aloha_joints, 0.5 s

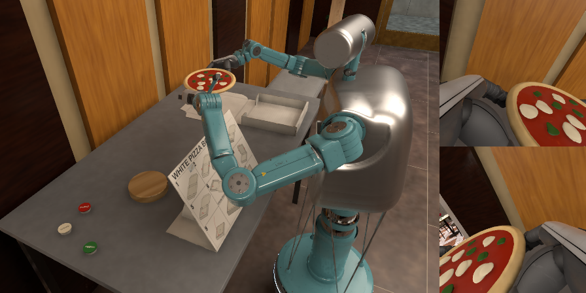R joints 72 48 -45 105 79 -49 74, 580 -106 318, 1 90 -44, 100 -3 -5, 96, tips 15 -12 123, 21 96 126, 4 106 126. L joints 74 37 -48 105 68 -51 83, 581 36 318, -1 -90 -43, -100 -1 4, 95, tips 16 8 123, 21 -98 126, 4 -106 125. Torso joints 259. Base. Camera 139 1043 885, 28 -76 -59, -94 -33 -2
[1.292, 0.651, -0.836, 1.832, 1.180, -0.895, 1.446, 0.99, 0.016, 0.008, 0.123, 0.021, -0.098, 0.126, 0.004, -0.106, 0.125, 1.258, 0.832, -0.784, 1.838, 1.387, -0.860, 1.283, 1.00, 0.015, -0.012, 0.123, 0.021, 0.096, 0.126, 0.004, 0.106, 0.126, 0.259, 0.000, 0.000, 0.000]

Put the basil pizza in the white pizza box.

[1.293, 0.651, -0.836, 1.834, 1.179, -0.897, 1.448, 0.96, 0.016, 0.007, 0.123, 0.021, -0.094, 0.127, 0.004, -0.106, 0.125, 1.259, 0.831, -0.785, 1.840, 1.385, -0.862, 1.285, 1.00, 0.016, -0.012, 0.123, 0.021, 0.097, 0.126, 0.004, 0.106, 0.126, 0.259, -0.008, -0.020, -0.004]
